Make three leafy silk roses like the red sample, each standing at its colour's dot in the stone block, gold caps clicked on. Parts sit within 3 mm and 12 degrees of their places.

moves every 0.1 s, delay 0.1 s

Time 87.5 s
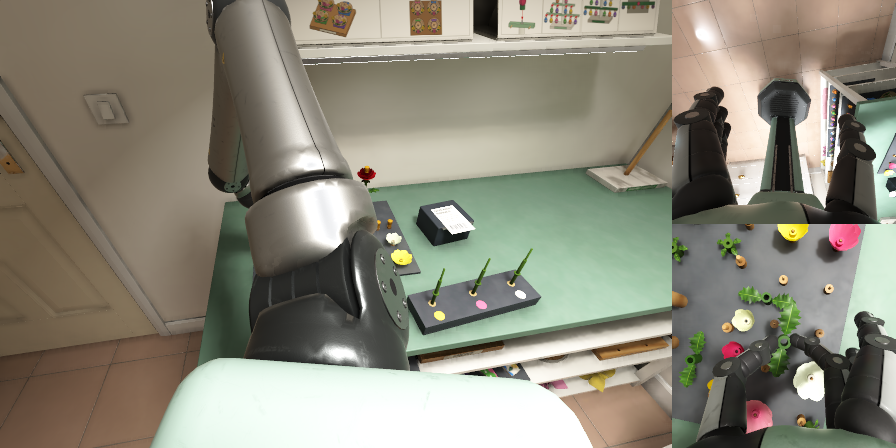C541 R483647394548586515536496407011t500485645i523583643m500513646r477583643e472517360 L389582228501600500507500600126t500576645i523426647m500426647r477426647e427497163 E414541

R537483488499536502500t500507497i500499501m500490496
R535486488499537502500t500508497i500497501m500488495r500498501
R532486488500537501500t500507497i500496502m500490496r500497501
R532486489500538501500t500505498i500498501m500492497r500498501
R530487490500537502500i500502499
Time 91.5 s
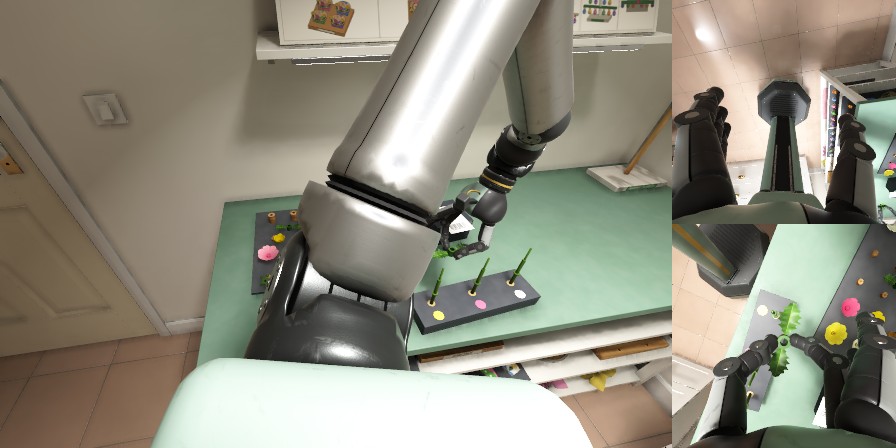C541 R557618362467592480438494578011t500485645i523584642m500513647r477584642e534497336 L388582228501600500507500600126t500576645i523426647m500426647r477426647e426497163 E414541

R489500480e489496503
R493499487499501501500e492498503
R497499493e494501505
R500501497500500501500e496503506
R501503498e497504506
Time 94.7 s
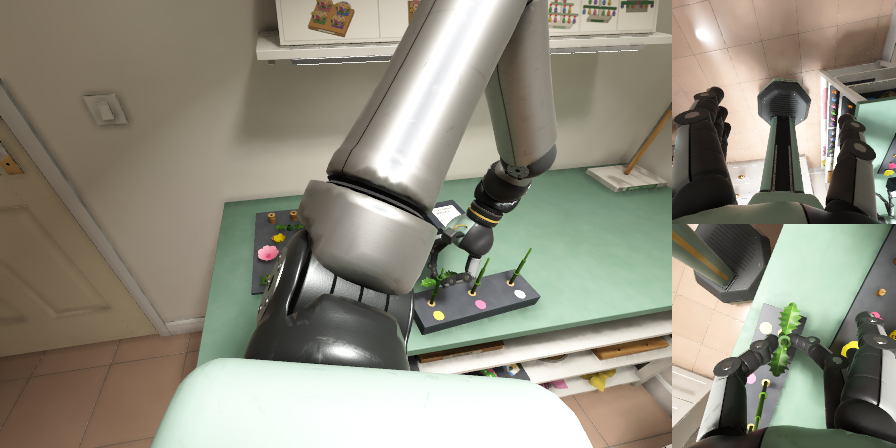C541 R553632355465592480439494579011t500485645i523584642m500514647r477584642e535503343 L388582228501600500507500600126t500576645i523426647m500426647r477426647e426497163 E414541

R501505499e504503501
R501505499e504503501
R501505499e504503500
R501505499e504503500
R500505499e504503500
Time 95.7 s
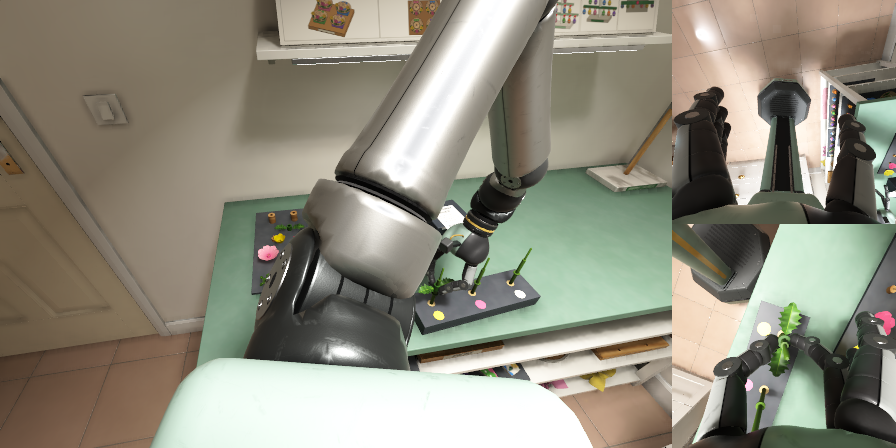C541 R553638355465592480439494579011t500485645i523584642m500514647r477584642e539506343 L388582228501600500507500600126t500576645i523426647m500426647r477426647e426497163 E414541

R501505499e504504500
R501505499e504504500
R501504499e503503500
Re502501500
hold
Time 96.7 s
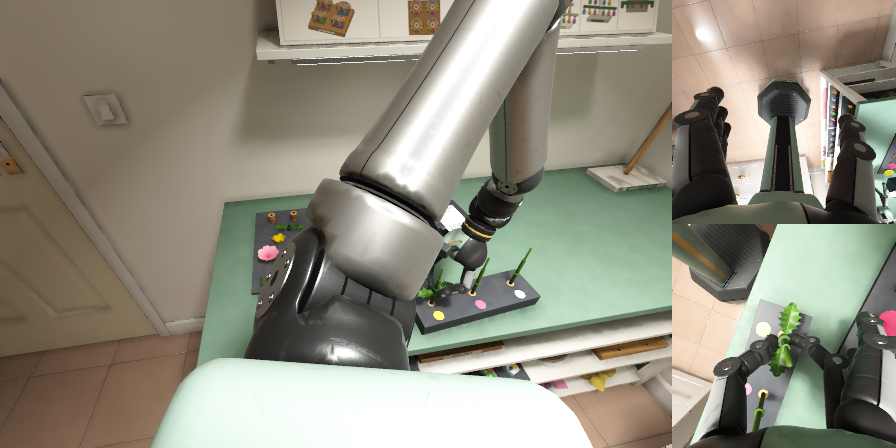C541 R553641355465592480439494579011t500485645i523584642m500514647r477584642e541508343 L388582228501600500507500600126t500576645i523426647m500426647r477426647e426497163 E414541

Rt500499500
Rt500499500m500501500
Rt500498500
Rt500495499i500501499m500504499r500501499
Rt500494499i500510494m500505499r500510494
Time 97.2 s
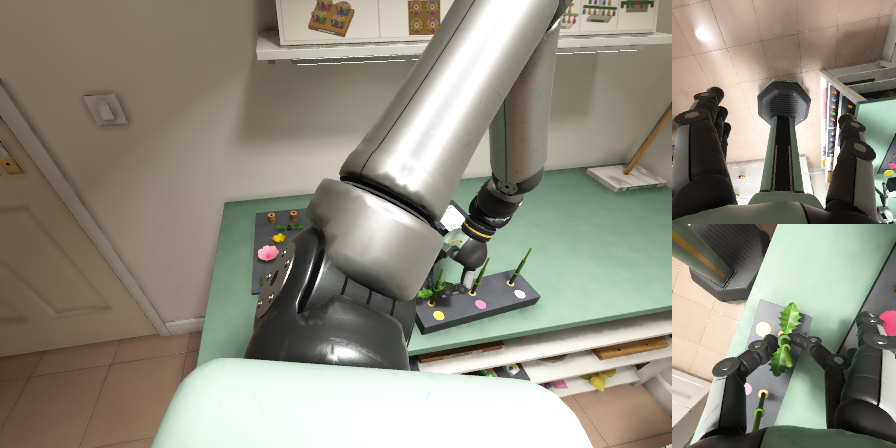C541 R553641355465592480439494579015t500483646i523584642m500516647r477584642e541508343 L388582228501600500507500600126t500576645i523426647m500426647r477426647e426497163 E414541

Ri500513491r500514491
Rt500498500i500513491m500502500r500514491
Ri500510493r500509493
Ri500506495r500505496
Ri500503497r500502498
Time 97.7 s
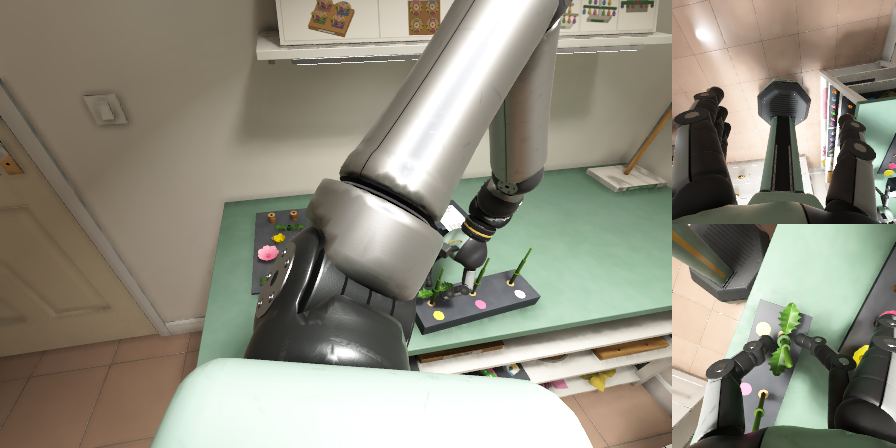C541 R553641355465592480439494579024t500478645i523599632m500520647r477600631e541508343 L388582228501600500507500600126t500576645i523426647m500426647r477426647e426497163 E414541

Ri500502498r500504496
hold
R504494502
R510486506i500504496r500502498
R511479517500497500500t500502499i500503498m500497499r500503497
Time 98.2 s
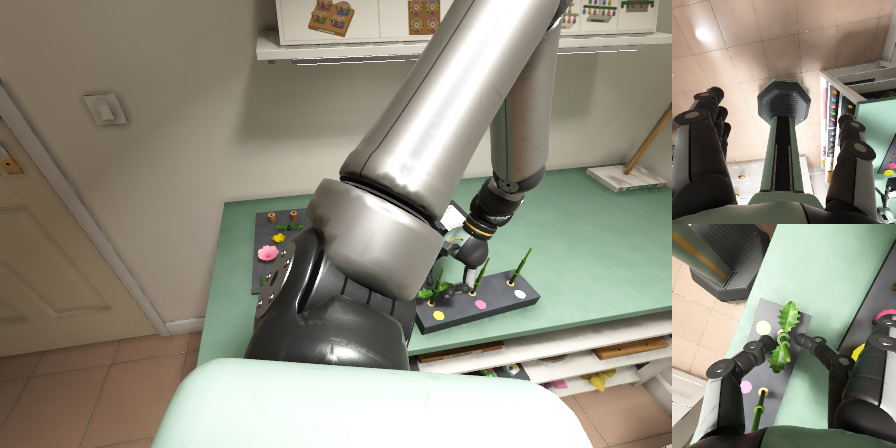C541 R554639356465592480439494579024t500478645i523600632m500520647r477599632e541508342 L388582228501600500507500600126t500576645i523426647m500426647r477426647e426497163 E414541

R507475531500492500500t500505498i500501499m500492497r500502498
R496480544500486500500t500501500i500503498m500499500
R482491552500481499500m500502501
R468500553500476499500r500503498
R460503550500473499500
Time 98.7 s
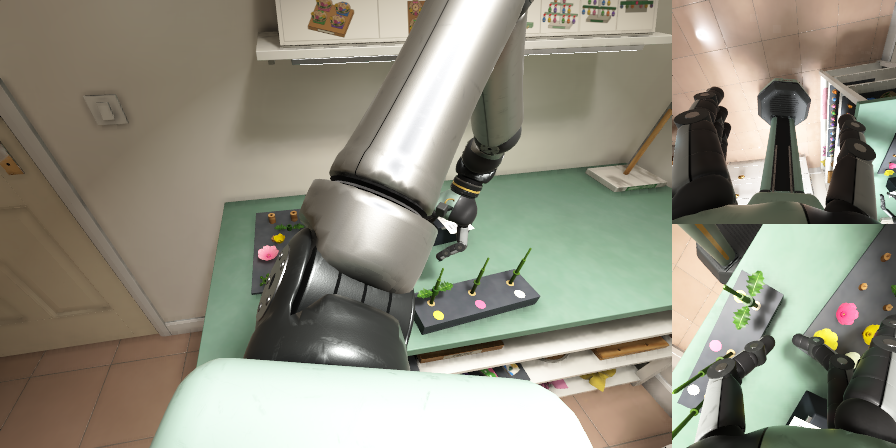C541 R551631377472592473421495562020t500480644i523602629m500518646r477598633e535507347 L388582229501600500507500600126t500576645i523426647m500426647r477426647e426497163 E414541

R455505541501471499500r500504496
R449508533501470500500r500503497
R444510527501469500500
R444512522501471500500
R443513520501472500500
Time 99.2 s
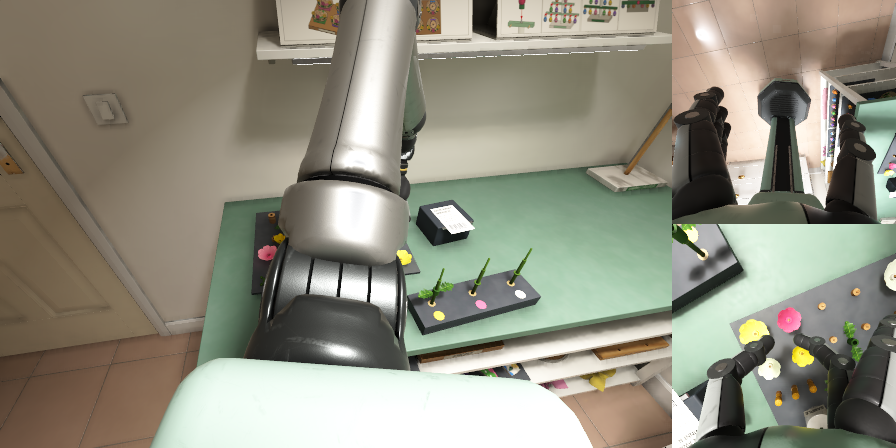C541 R525636396492592462401496511022t500480645i523602630m500519646r477602629e511514361 L388582228501600500507500600126t500576645i523426647m500426647r477426647e426497163 E414541

R441513520501474500500e452516510
R445513518501479500500
R450514515501484500500
R465514511500490500500
R482515506
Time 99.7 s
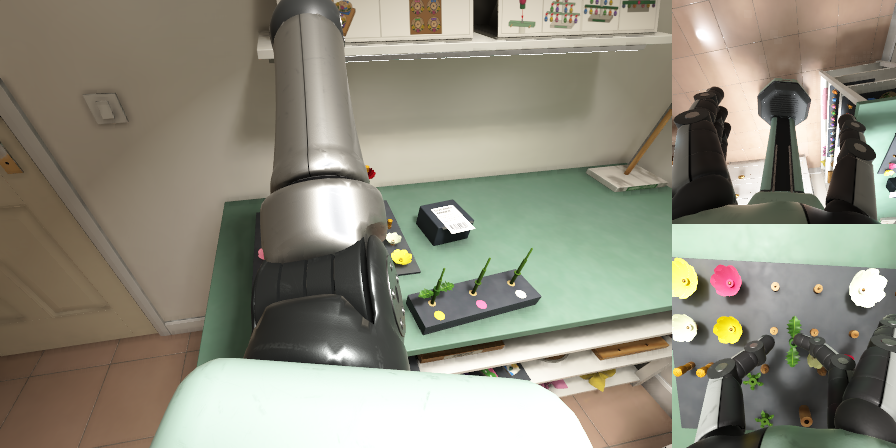C541 R497644406508592463404496471022t500480645i523602630m500519646r477602629e489522366 L389582228501600500507500600126t500576645i523426647m500426647r477426647e427497162 E414541

R494512501501499501500
R499506499
R500501499
hold
hold
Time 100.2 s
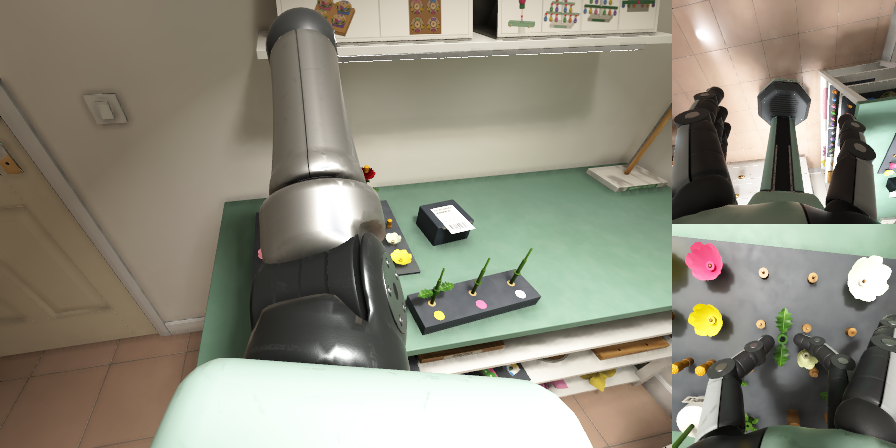C541 R493648407508593463405496469022t500480645i523602630m500519646r477602629e486527368 L389582228501600500507500600126t500576645i523426647m500426647r477426647e427497162 E414541

hold
hold
hold
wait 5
R502504501499500502500
R503509503499500503500
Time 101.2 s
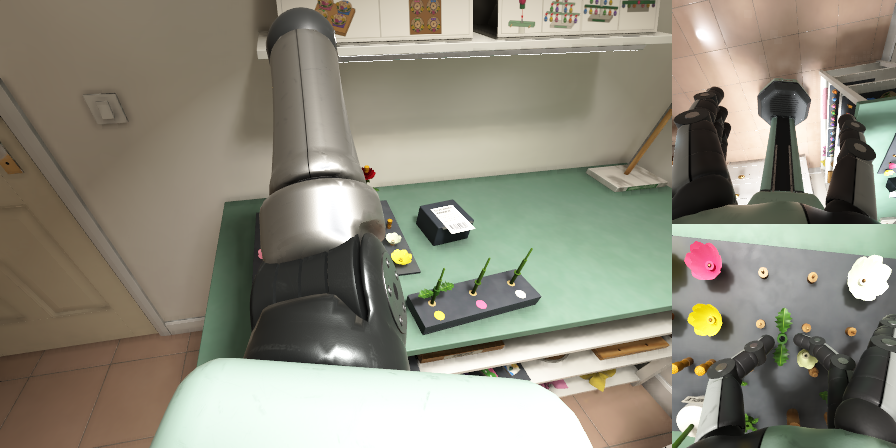C541 R493648407508593463405495469022t500480645i523602630m500519646r477602629e487527368 L389582228501600500507500600126t500576645i523426647m500426647r477426647e427497162 E414541

R503514503499500503500
R502516501
R501515500500500501500
R501512499
R500508499
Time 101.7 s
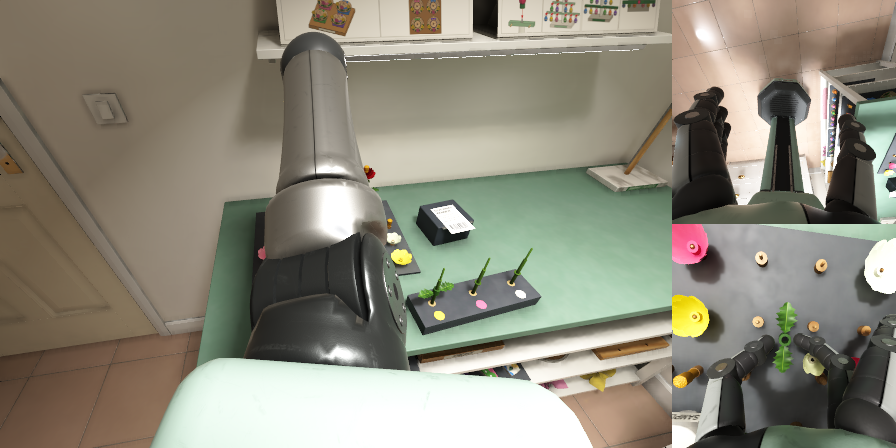C541 R494656408504592462405491470022t500480645i523602630m500519646r477602629e490534371 L389582228501600500507500600126t500576645i523426647m500426647r477426647e427497162 E414541

R500504499t500501500m500499500
Rt500504500m500495500
hold
Rt500504500m500495500
Rt500505500m500495500
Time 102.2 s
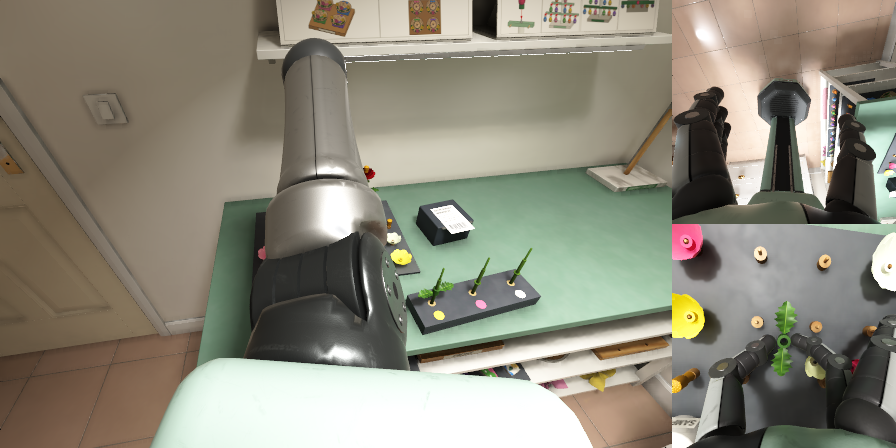C541 R494658409504592462405492470016t500481645i523602630m500515647r477602629e490536371 L389582228501600500507500600126t500576645i523426647m500426647r477426647e427497163 E414541

Rt500505500m500495500
Rt500501500m500499500
Rt500505498i500500499m500494497r500499501
Rt500509496i500497502m500488494r500495504
Rt500512495i500494505m500485493r500494505
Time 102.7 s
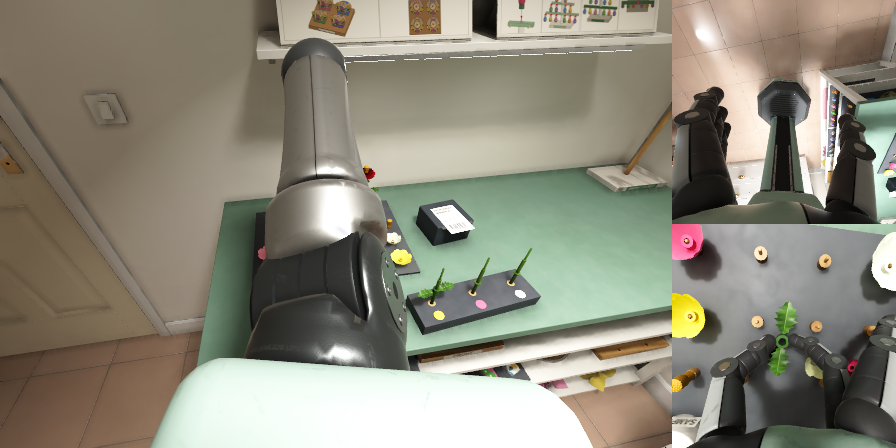C541 R494658409505592462405492470012t500482645i523600631m500512646r477602630e490536371 L389582228501600500507500600126t500576645i523426647m500426647r477426647e427497163 E414541

Ri500494505r500494505
Ri500495504r500494505
Rr500494505
Ri500497502r500493505
Rr500493504
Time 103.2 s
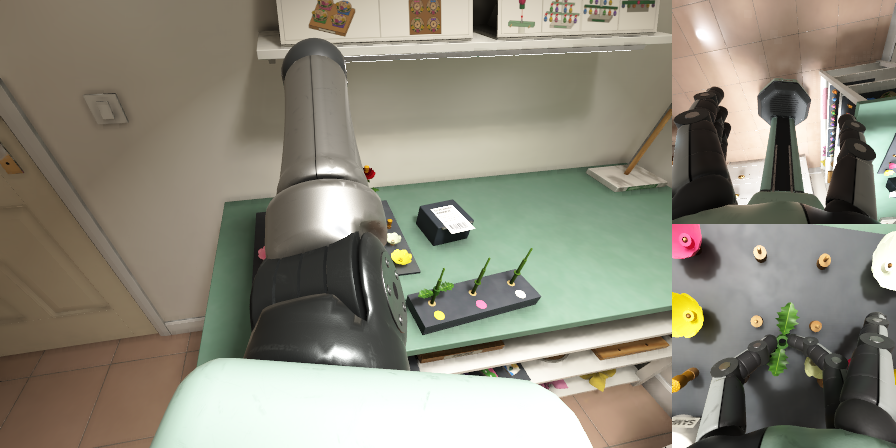C541 R494658409504592462405492470010t500484644i523591638m500511646r477593637e490536371 L389582228501600500507500600126t500576645i523426647m500426647r477426647e427497163 E414541

Ri500498501r500494504
Ri500498501r500494504
R500499498i500497502r500494503
R500495498i500496502r500498501
R501489498t500509497m500488496r500499500
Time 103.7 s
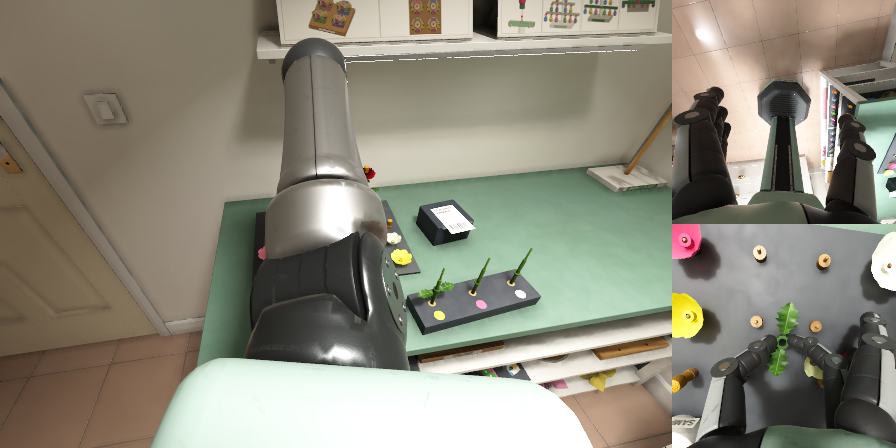C541 R494658408504592462405492470010t500484644i523587641m500511646r477583643e490536371 L389582228501600500507500600126t500576645i523426647m500426647r477426647e427497163 E414541

R503480498500498500500t500506498m500493498r500498501
R508472495500495500500t500504498i500498501m500495498r500499500
R522467487500488500500t500504499m500494498
R536466478500481500500i500499500r500501499e481471486
R545468473500474500500e470475484
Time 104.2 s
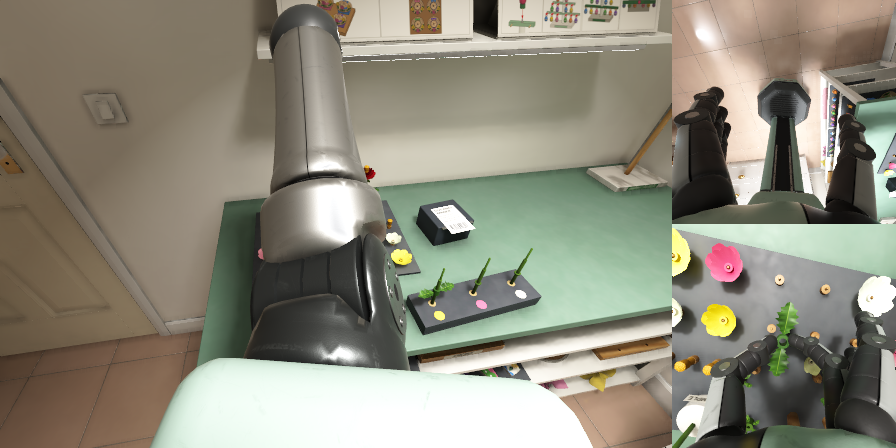C541 R500646405509592463410492458011t500483645i523583643m500512646r477582643e488526368 L389582228501600500507500600126t500576645i523426647m500426647r477426647e427497162 E414541

R549469471499467500500r500501499
R548471471499464500500t500506498m500492497
R546473472500463499500i500498501m500490496r500498501
R545473472500463499500t500508497i500497502m500488495r500497502
R545473472500462499500t500509497i500496502m500487495r500496502
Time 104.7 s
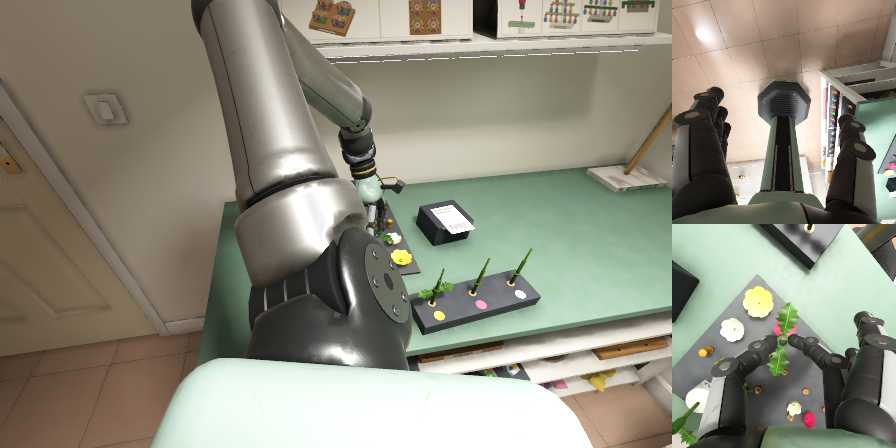C541 R526631390529592475452492413011t500484645i523582643m500512646r477582643e469516358 L389582228501600499507500600126t500576645i523426647m500426647r477426647e427497163 E414541

R546473472500462500500t500510496m500486494
R548473471499463499500i500498501m500485493r500498501e486504495
R550474470499465499500e498505502
R552476469500468499500i500499500e513503509
R549487471500475500500e526504516
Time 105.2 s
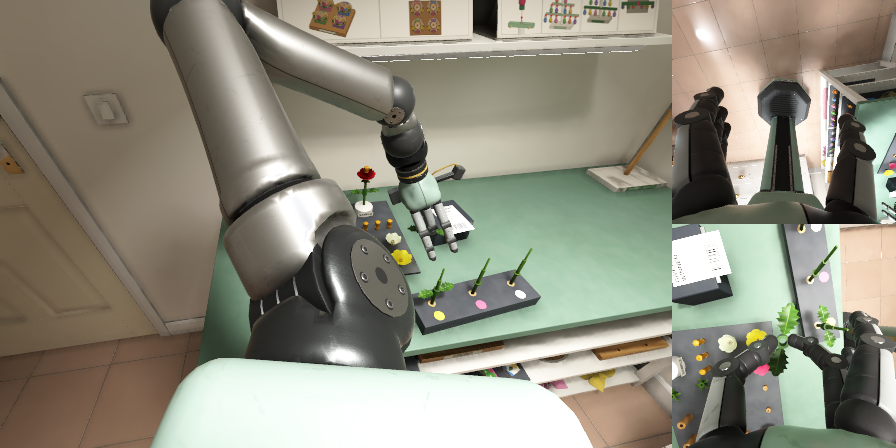C541 R552616376538592499518491402010t500484645i523579645m500511646r477578645e459516354 L389582228501600500507500600126t500576645i523426647m500426647r477426647e427497163 E414541

R543498474500481500500
R531508482500489499500
R519512489
R509509494500499500500t500508497m500488495r500499500
Rt500505498m500493497
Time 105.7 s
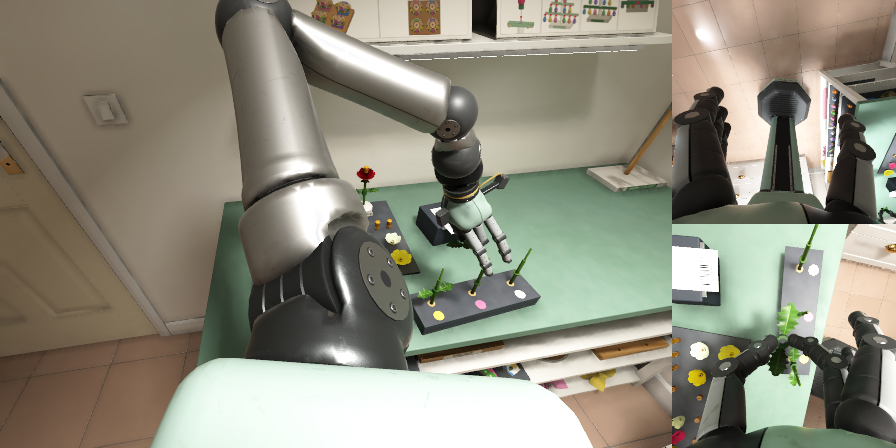C541 R568618366538592508540492409010t500484645i523578645m500511646r477578645e473520362 L388582228501600500507500600126t500576645i523426647m500426647r477426647e426497163 E414541

Rt500504499i500502499m500494498r500502499
Ri500504498r500504498
Ri500505498r500505498
Rr500504498
hold
hold
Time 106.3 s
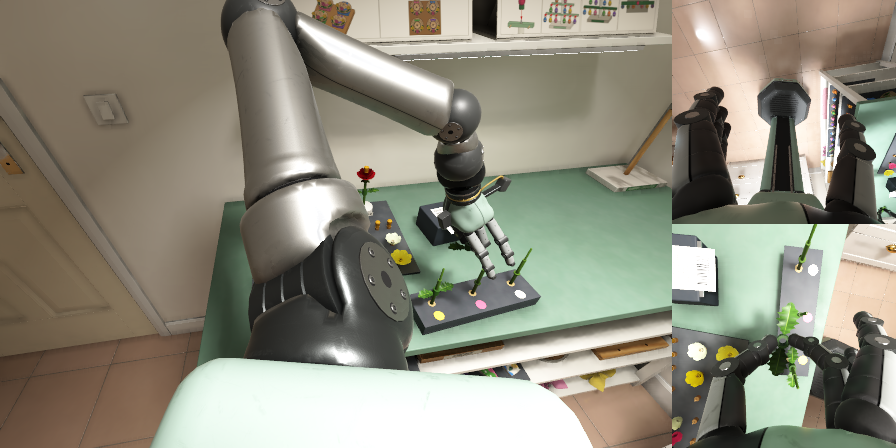C541 R569619366538592508540492409011t500484645i523583643m500512646r477582643e474520363 L389582228501600500507500600126t500576645i523426647m500426647r477426647e427497163 E414541

hold
hold
Ri500501499r500501500
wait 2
R512500494500496500500
R523500490500491500500
R526501488500490501500
R523501489500491501500
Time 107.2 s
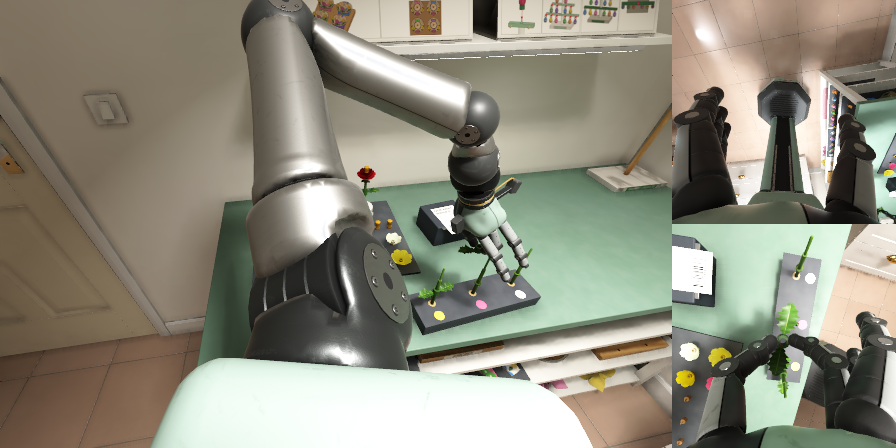C541 R575619363537592511548491413011t500484645i523584642m500512646r477584642e480522365 L389582228501600500507500600126t500576645i523426647m500426647r477426647e427497163 E414541

R515500492500494501500
R508499496
R503500498501499500500
R501502499
R501507499
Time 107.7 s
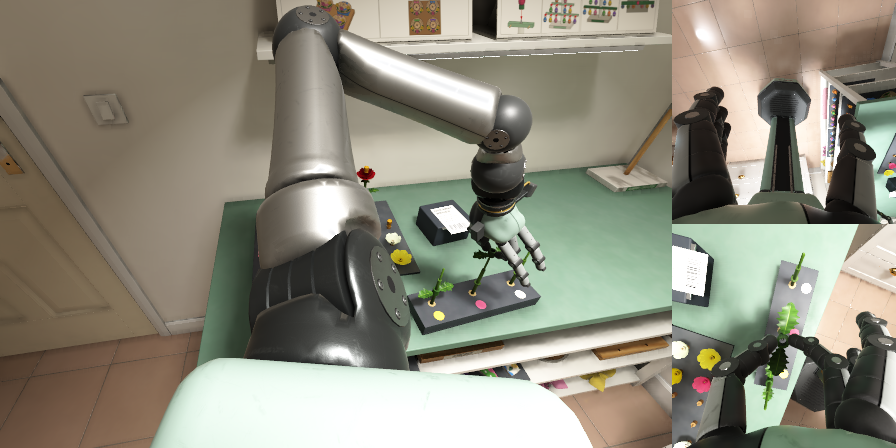C541 R580619361535593514554493416011t500484645i523584642m500512646r477584642e488526368 L388582228501600500507500600126t500576645i523426647m500426647r477426647e426497163 E414541

R501512499
R501515499
R501516499
R501514499
R501510499
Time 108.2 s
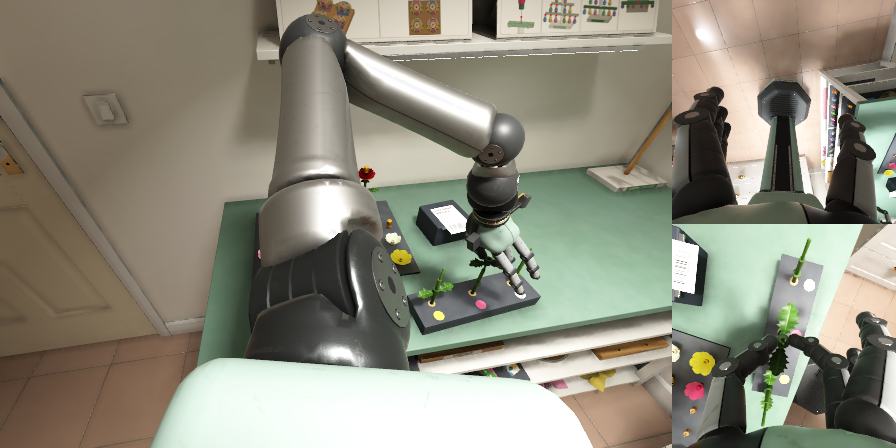C541 R580627361534593514554493416011t500484645i523584642m500512646r477584642e490529369 L388582228501600500507500600126t500576645i523426647m500426647r477426647e426497163 E414541

R501505499
R500502499
R501501499
hold
R501499499
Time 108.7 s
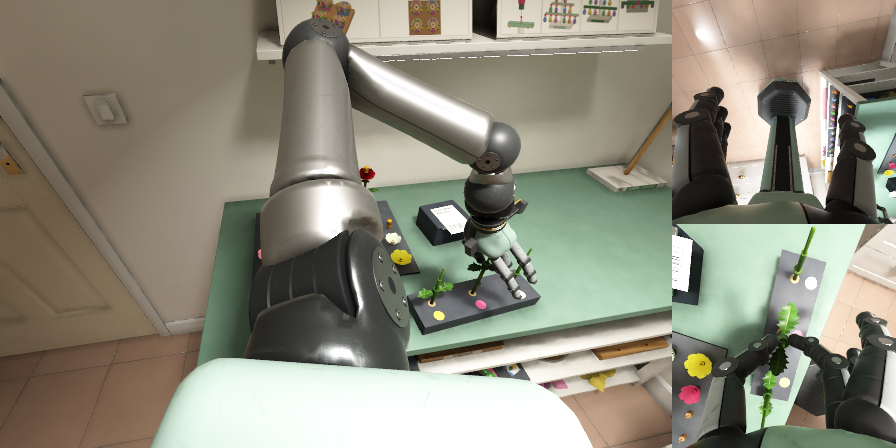C541 R580629361534593514554493416011t500484645i523584642m500512646r477584642e491530370 L388582228501600500507500600126t500576645i523426647m500426647r477426647e426497163 E414541

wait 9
R501500498
hold
R501501499
R501502499
R501504499
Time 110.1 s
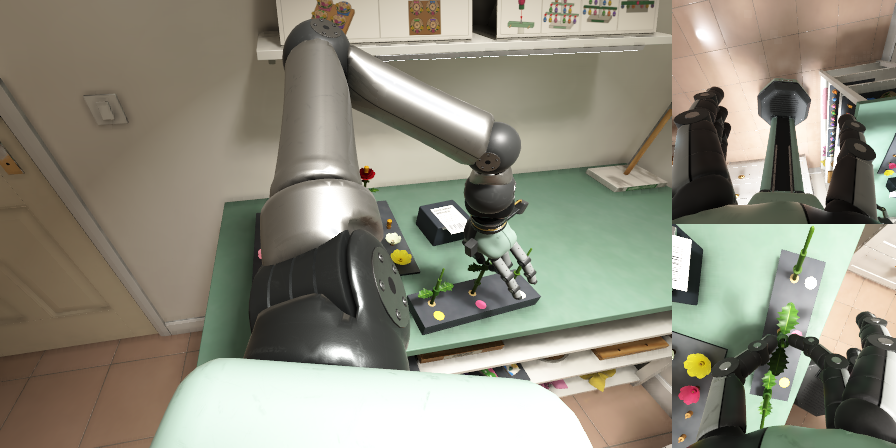C541 R580629361535593514554493416011t500484645i523584642m500512646r477584642e491530370 L388582228501600500507500600126t500576645i523426647m500426647r477426647e426497163 E414541

R501505499
R501505499
R501505499
R501505499
R500505499
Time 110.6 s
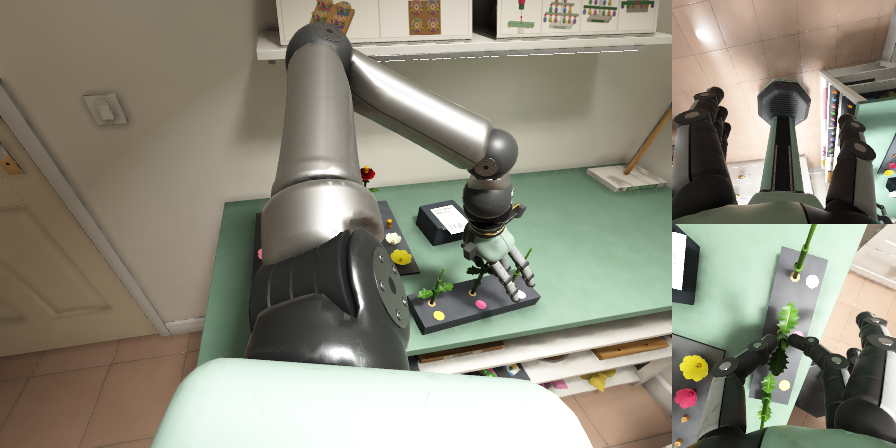C541 R580632361535593514554493416011t500484645i523584642m500512646r477584642e492531370 L388582228501600500507500600126t500576645i523426647m500426647r477426647e426497163 E414541

R500505499
R501505499
R502505499
R501505499
R500505499
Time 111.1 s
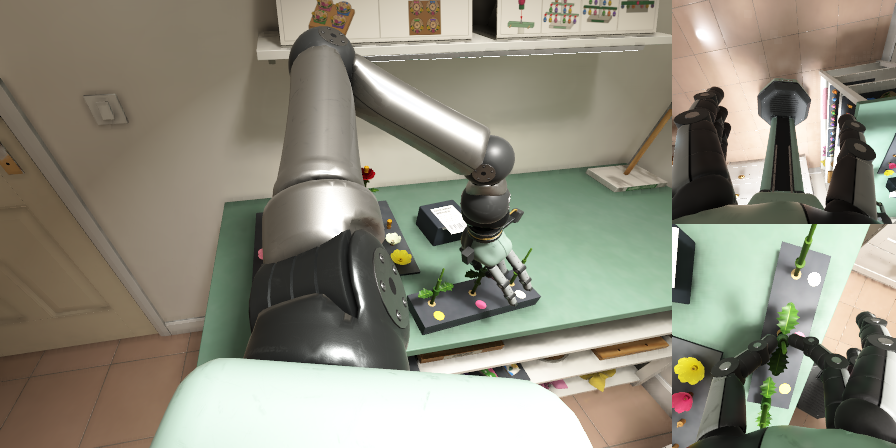C541 R580635361535593514554493416011t500484645i523584642m500512646r477584642e493533371 L388582228501600500507500600126t500576645i523426647m500426647r477426647e426497163 E414541

R500504499
R501505499
R501505499
R501505499
R501505499
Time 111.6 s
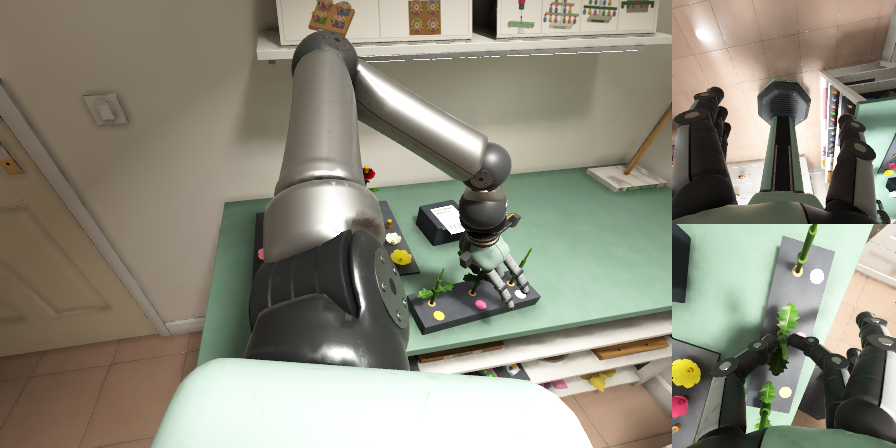C541 R579638361534593514554493416011t500484645i523584642m500512646r477584642e494534371 L388582228501600500507500600126t500576645i523426647m500426647r477426647e426497163 E414541

R501505499
R501504499
R501505499
R501504499
hold
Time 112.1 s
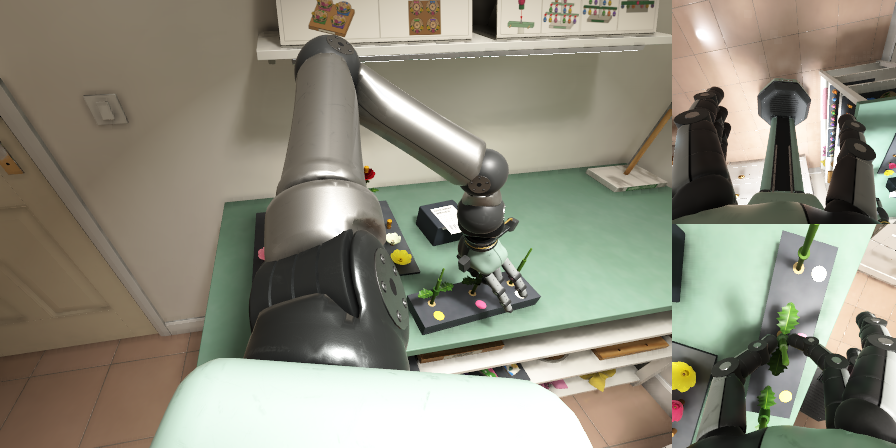C541 R579641361534593514554493416011t500484645i523584642m500512646r477584642e495535371 L388582228501600500507500600126t500576645i523426647m500426647r477426647e426497163 E414541

hold
hold
Rt500502499m500497499
Rt500500499m500499500
Rt500499500m500501500
Rt500499500
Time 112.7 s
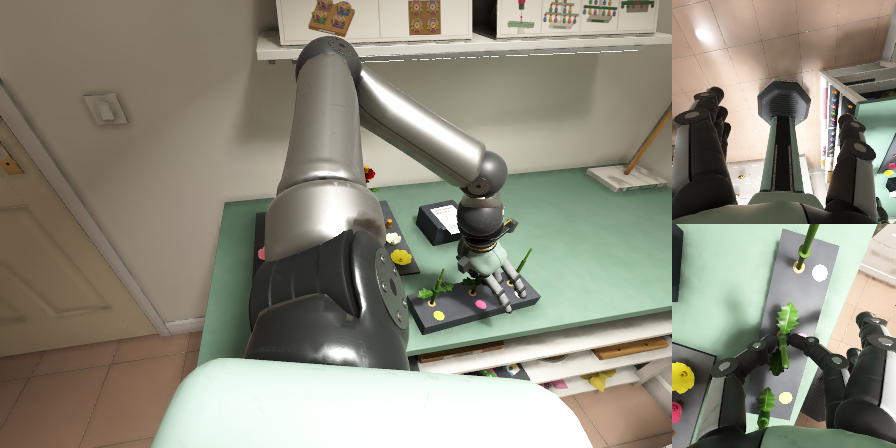C541 R580641361535593514554493416012t500483645i523584642m500513647r477584642e495535372 L388582228501600500507500600126t500576645i523426647m500426647r477426647e426497163 E414541

Rt500499500m500501499
Rt500498500m500501500
Rt500495500i500501499m500505500r500501499
Rt500496500i500509495m500506500r500510494
Rt500498500i500514492r500513491
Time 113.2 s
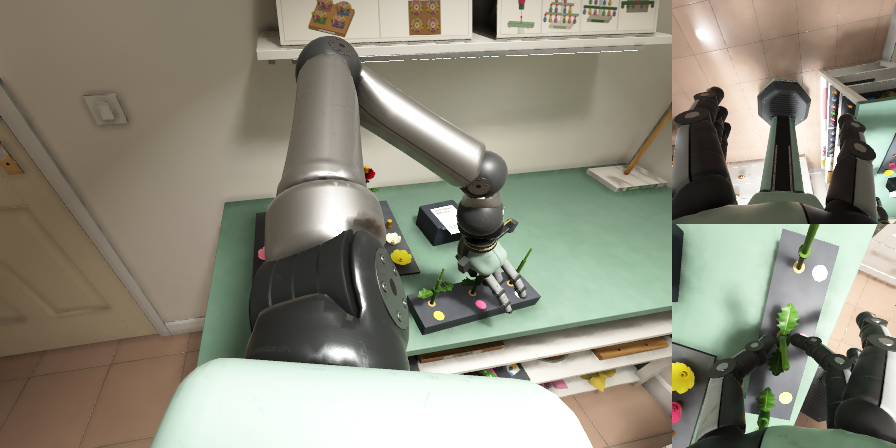C541 R580641361535593514554493416019t500479645i523585641m500516646r477585642e495535372 L388582228501600500507500600126t500576645i523426647m500426647r477426647e426497163 E414541

Ri500513492r500513491
Ri500509493r500509493
Rr500506495
Ri500503497r500504497
Ri500503497
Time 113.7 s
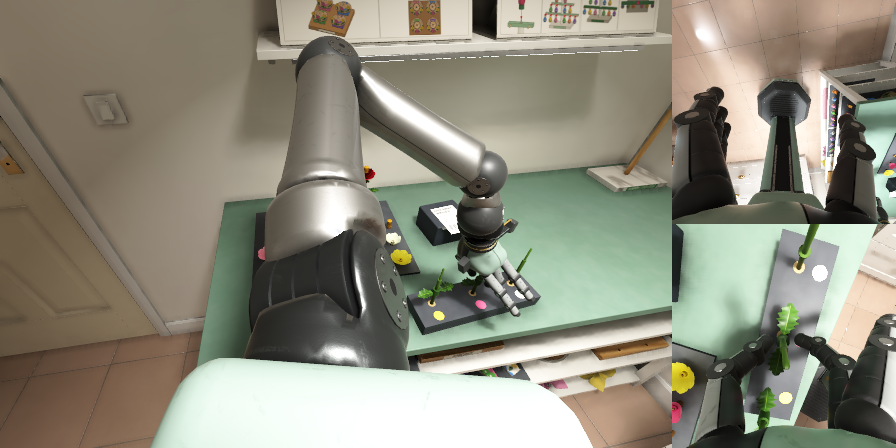C541 R580641361535593514554493416024t500478645i523600632m500520646r477601630e495535372 L388582228501600500507500600126t500576645i523426647m500426647r477426647e426497163 E414541

Ri500504497
R499493498
R496482496
R491468493500504500500t500502500i500501499m500498500
R485455491500511500500t500505498i500497502m500493498r500499501
R474454498501519500500t500502500i500499500m500498500r500500499
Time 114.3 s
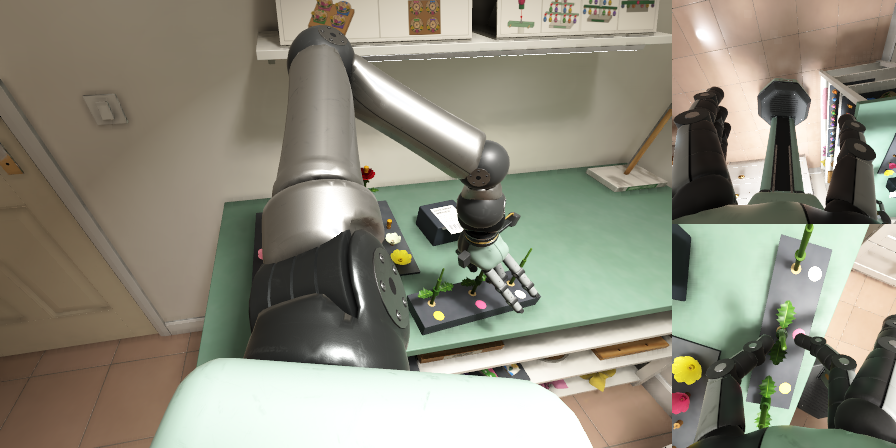C541 R577634360535593513553492415023t500479645i523603629m500520646r477603629e491530370 L388582228501600499507500600126t500576645i523426647m500426647r477426647e426497163 E414541

R460466510501526500500t500499500i500501499m500501500
R451482520500531500500t500498501m500503501e440477469
R449498528500535499500r500502498
R453509531500536499500r500502498
R457511530500536499500
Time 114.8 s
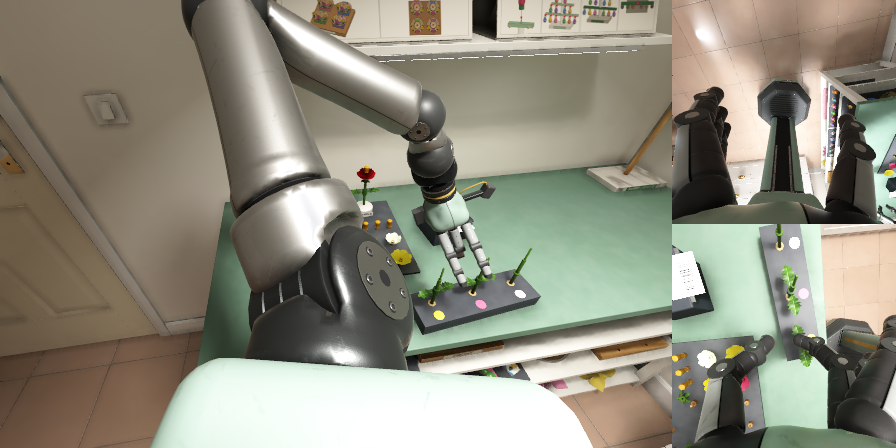C541 R557620366539592496506493400021t500479645i523603629m500518646r477599632e465515356 L389582229501600500507500600126t500576645i523426647m500426647r477426647e427497163 E414541

R459510527500537499500
R461509525500537499500r500502498
R461510525499537499500r500505496
R463510524499536499500
R464509524499537499500r500506494e536501514
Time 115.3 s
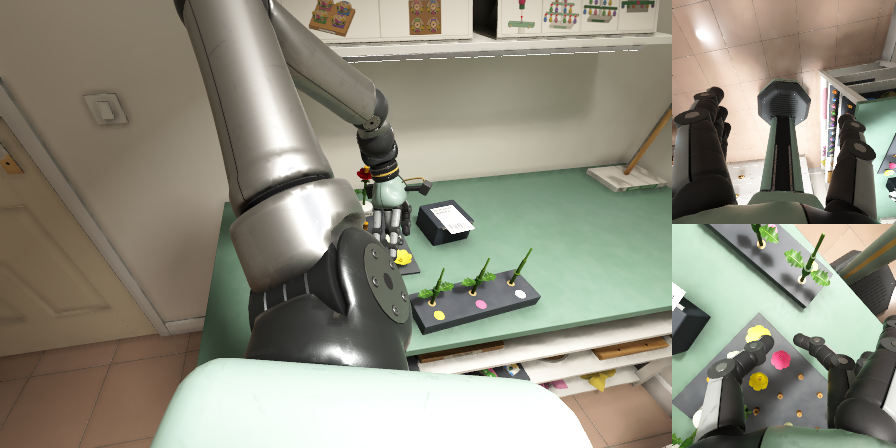C541 R534626381531590471442494419022t500479645i523603629m500519646r477597634e468512355 L389582228501600500507500600126t500576645i523426647m500426647r477426647e427497163 E414541

R465509523499537499500r500503497e542503515
R466509523499536499500r500503497e547505514
R465509523499537500500e549509513
R464509523498537500500
R464510523498537500500
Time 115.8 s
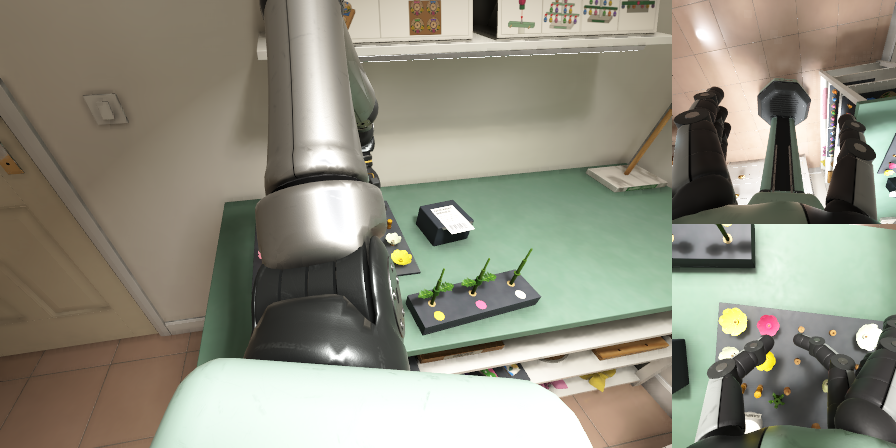C541 R513631394507589455404495474022t500479645i523603629m500519646r477600631e490513362 L389582228501600500507500600126t500576645i523426647m500426647r477426647e427497162 E414541

R462511523499537500500
R461510524499537500500
R459510525499536501500
R456511527499536501500
R453512529499535501500
